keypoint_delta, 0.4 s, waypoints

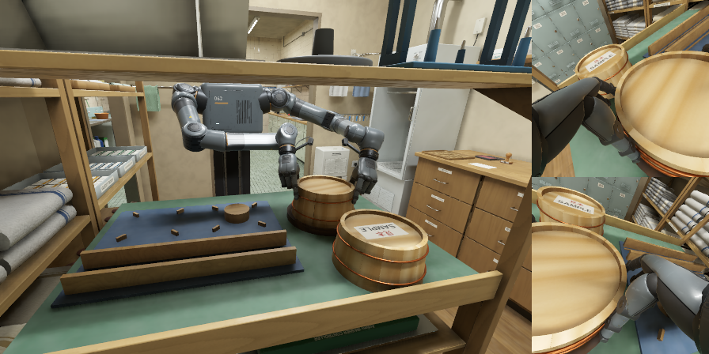R 113 326 823, 22 98 -3, -26 3 -96, 74, tips 17 -19 119, 29 108 123, 6 36 72, -12 33 68. L 314 326 790, -28 96 5, 7 -3 100, 71, tips 16 16 121, 29 -107 123, 6 -36 72, -12 -33 68. Base. Camera 1227, 0 32 95, 100 -1 0

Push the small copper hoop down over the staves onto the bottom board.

R504502501497501485507500514t506503501i500496501m500500500r500500500 L493506500498501485499499515t507496501i500504501m500500500r500500500 B500500500
